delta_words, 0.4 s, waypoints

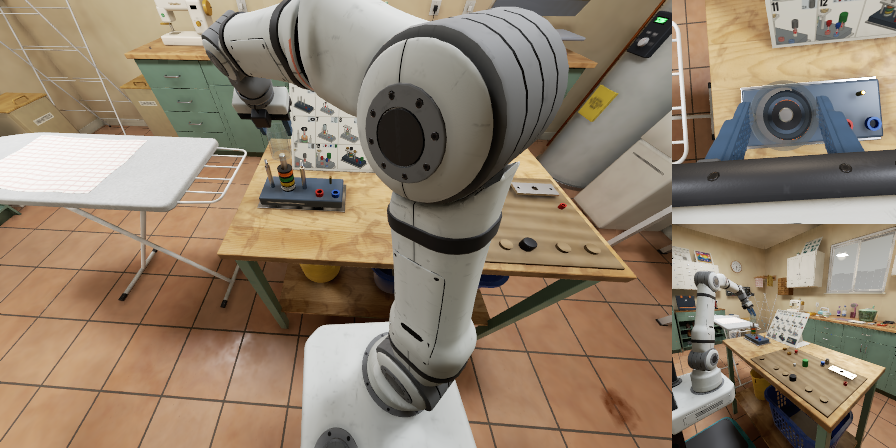R -152 291 550, 4 87 50, 100 -1 -7, 55. Base. Camera 527, 0 77 63, 100 0 0

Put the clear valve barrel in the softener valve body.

R down 64 tipaway 0 close 10 B500500500
